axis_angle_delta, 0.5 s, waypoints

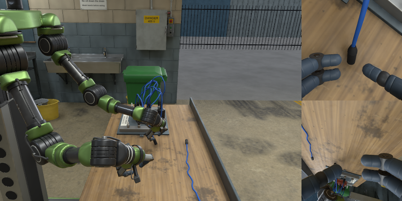R 592 -391 207, 7 57 -82, -93 -27 -26, 26, tips 0 -22 129, 12 21 130, -12 21 131. L 672 86 60, -11 41 -91, 86 50 12, 29, tips 0 23 129, 12 -22 130, -12 -22 130. Base. Camera 648 -1086 750, 0 93 -36, 100 1 1

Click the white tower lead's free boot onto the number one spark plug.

right position: 0.0 0.0 0.0; gripper: 2.6; thumb: 0.0 0.0 0.0; index: 0.0 0.0 -0.1; middle: 0.0 0.0 0.0
left position: -0.3 2.2 -3.8; rotation: 0.82 0.48 -0.32 1.4; gripper: 2.9; thumb: 0.0 0.0 0.0; index: 0.0 0.0 0.0; middle: 0.0 0.0 0.0
